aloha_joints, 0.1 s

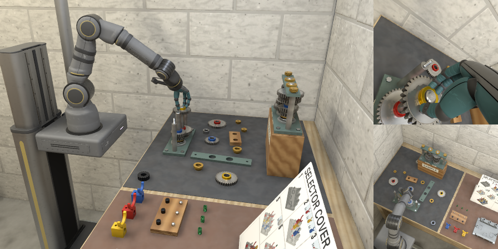R joints -13 10 -1 117 48 37 -84, 444 169 982, 1 0 -100, 50 87 0, 26, tips 13 19 104, 19 58 106, 4 58 105. Torso joints 555. Base. Camera 730 -1092 1478, -19 89 -41, 98 20 0
[-0.221, 0.174, -0.018, 2.035, 0.846, 0.644, -1.464, 0.32, 0.013, 0.019, 0.104, 0.019, 0.058, 0.106, 0.004, 0.058, 0.105, 0.555, 0.000, 0.000, 0.000]

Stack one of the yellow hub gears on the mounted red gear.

[-0.192, 0.254, 0.013, 2.071, 0.970, 0.568, -1.619, 0.13, 0.017, 0.055, 0.088, 0.017, 0.037, 0.098, 0.004, 0.039, 0.097, 0.556, 0.000, 0.000, 0.000]
